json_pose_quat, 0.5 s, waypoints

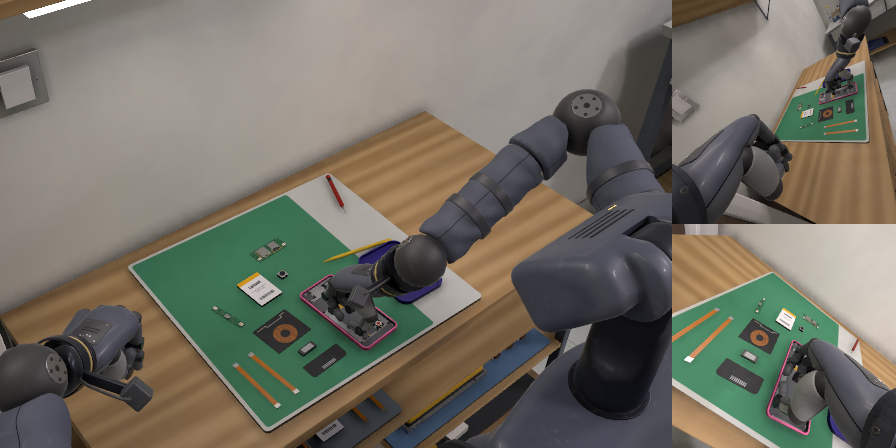R 484 -19 833, -2 10 -99, 99 11 -1, 2, tips 18 35 106, 18 59 107, 6 43 74, -10 40 66, -21 39 59. L 478 329 1000, 17 -23 -96, -59 75 -29, 0, tips 21 -44 80, 17 -48 125, 6 -44 74, -10 -40 66, -22 -39 60. Base. Camera -167 532 1796, 59 -47 -66, -61 -79 2
{"right": {"position": [0.484, -0.019, 0.833], "rotation": [0.041, -0.667, -0.743, -0.032], "gripper": 0.002, "thumb": [0.018, 0.035, 0.106], "index": [0.018, 0.059, 0.107], "middle": [0.006, 0.043, 0.074], "ring": [-0.010, 0.040, 0.066], "little": [-0.021, 0.039, 0.059]}, "left": {"position": [0.478, 0.329, 1.000], "rotation": [0.045, -0.324, 0.935, -0.139], "gripper": 0.000, "thumb": [0.021, -0.044, 0.080], "index": [0.017, -0.048, 0.125], "middle": [0.006, -0.044, 0.074], "ring": [-0.010, -0.040, 0.066], "little": [-0.022, -0.039, 0.060]}, "base": [0.000, 0.000, 0.000]}

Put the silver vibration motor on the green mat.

{"right": {"position": [0.471, -0.075, 0.826], "rotation": [0.038, -0.667, -0.744, -0.035], "gripper": 0.003, "thumb": [0.018, 0.034, 0.106], "index": [0.018, 0.060, 0.108], "little": [-0.021, 0.039, 0.060]}, "left": {"position": [0.478, 0.330, 0.999], "index": [0.017, -0.049, 0.125], "middle": [0.006, -0.043, 0.074]}}
